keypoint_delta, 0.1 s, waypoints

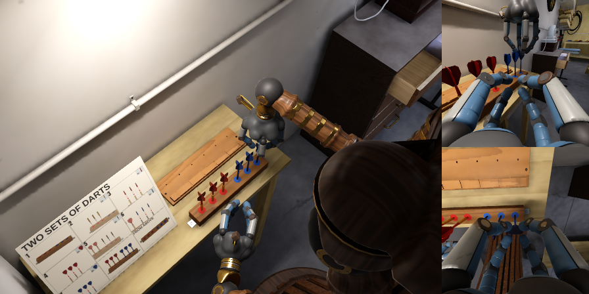R 174 1275 834, 2 100 1, 100 -2 -4, 28, tips 0 -24 179, 24 0 179, 0 24 179, -24 0 179. L 107 1322 623, 18 1 98, 70 -71 -12, 24, tips 0 22 179, 22 1 179, 0 -22 179, -22 0 179. Base. Camera 1431, 3 84 54, 100 -3 0

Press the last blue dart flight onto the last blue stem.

R508471503494499501503499501i501500500m500500500r499500500 L500500500497503500503497499i500500500m500500500r500500500 B500500500
